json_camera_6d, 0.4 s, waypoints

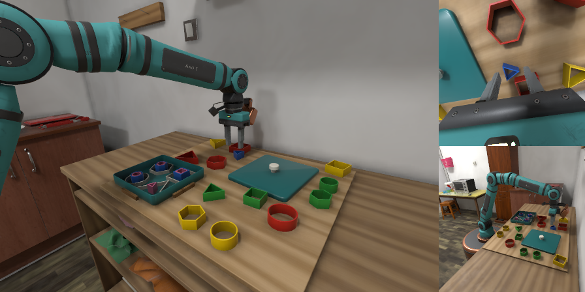R 56 -10 802, 5 94 34, -71 -20 67, 49. Base. Camera 340, -5 -94 -34
{"arm": {"position": [0.056, -0.010, 0.802], "rotation": [-0.698, 0.271, -0.663, -0.715, -0.203, 0.669], "gripper": 0.049}, "base": [0.000, 0.000, 0.000]}

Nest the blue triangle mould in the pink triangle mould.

{"arm": {"position": [0.067, -0.011, 0.810], "rotation": [-0.700, 0.272, -0.661, -0.713, -0.203, 0.671], "gripper": 0.049}, "base": [0.000, 0.000, 0.000]}
